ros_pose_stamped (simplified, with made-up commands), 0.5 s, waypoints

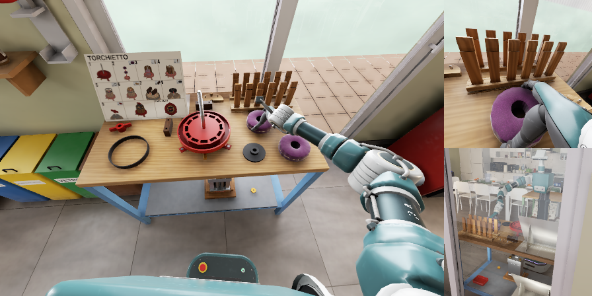R 724 -141 32, 22 42 -88, 89 -45 1, 96, tips 16 -17 119, 23 121 115, 4 121 115, -13 119 114, -28 111 97. Base. Camera 126 1 630, 58 4 -81, 6 -100 0
pose: {position: {x: 0.7242, y: -0.1411, z: 0.0319}, orientation: {x: -0.826, y: -0.509, z: -0.210, w: 0.124}}
gripper: {position: 0.0960}
thumb: {thumb_x: 0.0160, thumb_y: -0.0166, thumb_z: 0.1191}
index: {index_x: 0.0227, index_y: 0.1209, index_z: 0.1148}
middle: {middle_x: 0.0036, middle_y: 0.1214, middle_z: 0.1155}
ring: {ring_x: -0.0129, ring_y: 0.1188, ring_z: 0.1140}
little: {little_x: -0.0279, little_y: 0.1110, little_z: 0.0975}
base: {forward: 0.0000, left: 0.0000, turn_left: 0.000}

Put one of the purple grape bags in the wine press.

pose: {position: {x: 0.7229, y: -0.1393, z: 0.0638}, orientation: {x: -0.827, y: -0.507, z: -0.206, w: 0.127}}
thumb: {thumb_x: 0.0149, thumb_y: 0.0144, thumb_z: 0.1251}
index: {index_x: 0.0205, index_y: 0.0994, index_z: 0.1224}
middle: {middle_x: 0.0039, middle_y: 0.1096, middle_z: 0.1188}
ring: {ring_x: -0.0110, ring_y: 0.1128, ring_z: 0.1160}
little: {little_x: -0.0284, little_y: 0.1127, little_z: 0.0960}
base: {forward: 0.0001, left: 0.0000, turn_left: 0.000}
